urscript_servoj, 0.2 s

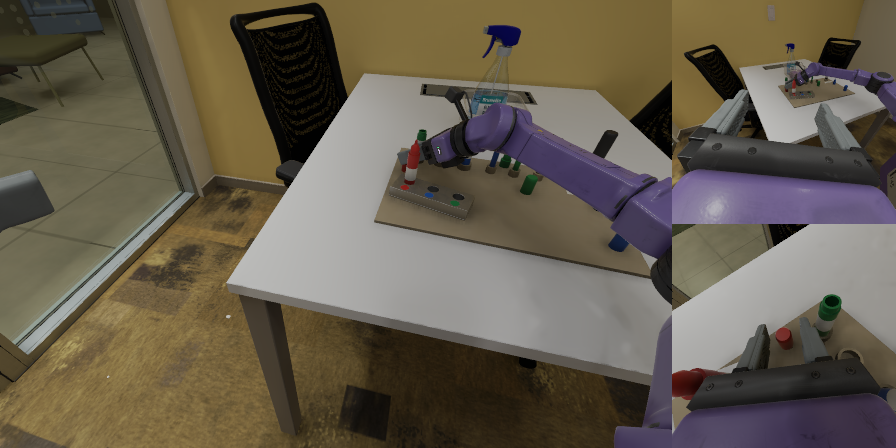R joints 111 60 70 70 114 46 -43, 721 -382 771, 74 39 -55, 46 -89 0, 43. L joints 121 87 109 134 111 43 -16, 378 139 1024, 57 -82 -8, -81 -55 -20, 94. Torso joints 401. Base. Camera 131 -25 1126, 73 -22 -65, -29 -96 0
servoj([1.9406, 1.0445, 1.2198, 1.2217, 1.9850, 0.7993, -0.7441]) # right
rq_move(138) # right
servoj([2.1158, 1.5162, 1.9039, 2.3442, 1.9453, 0.7466, -0.2719]) # left
rq_move(0) # left
set_torso([0.401])
set_base([0.000, 0.000, 0.0000])

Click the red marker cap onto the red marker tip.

servoj([1.9400, 1.0442, 1.2201, 1.2209, 1.9859, 0.7995, -0.7451]) # right
rq_move(255) # right
